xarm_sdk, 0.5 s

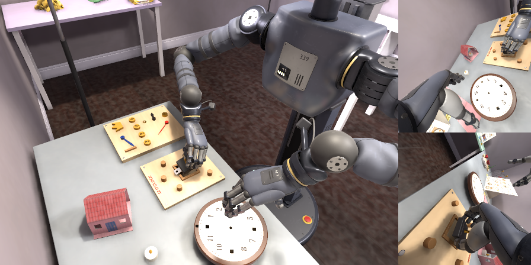R 455 -79 39, 43 0 -90, 1 100 0, 49, tips 16 13 125, 21 79 126, 4 76 125, -12 69 121, -28 82 109. L 489 234 205, 0 0 -100, -79 61 0, 96, tips 15 12 123, 21 -106 124, 4 -106 125, -13 -107 122, -28 -104 102. Base. Camera 787 428 726, -43 -60 -68, -82 57 1
right.set_servo_cartesian([455.0, -79.1, 38.7, 179.7, 25.5, 179.0])
right.set_gripper_position(434)
right.move_thumb(15.8, 13.1, 124.5)
right.move_index(20.9, 78.7, 125.8)
right.move_middle(3.8, 75.6, 125.1)
right.move_ring(-12.2, 69.0, 120.8)
right.move_little(-27.6, 82.0, 109.2)
left.set_servo_cartesian([489.1, 233.9, 205.5, 179.9, -0.2, -127.8])
left.set_gripper_position(850)
left.move_thumb(15.1, 12.0, 123.1)
left.move_index(21.1, -105.7, 124.2)
left.move_middle(4.0, -106.2, 125.3)
left.move_ring(-12.5, -106.9, 121.6)
left.move_little(-28.1, -104.4, 102.2)
base.move(0.0, 0.0, 0.0)

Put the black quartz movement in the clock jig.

right.set_servo_cartesian([454.5, -77.9, 27.8, 180.4, 32.9, 179.3])
right.set_gripper_position(305)
right.move_thumb(18.0, 33.6, 121.4)
right.move_index(20.4, 63.2, 122.6)
right.move_middle(4.1, 71.2, 123.8)
right.move_ring(-12.3, 69.8, 120.9)
right.move_little(-27.5, 82.0, 109.2)
left.set_servo_cartesian([488.9, 233.8, 205.6, 179.9, -0.2, -127.8])
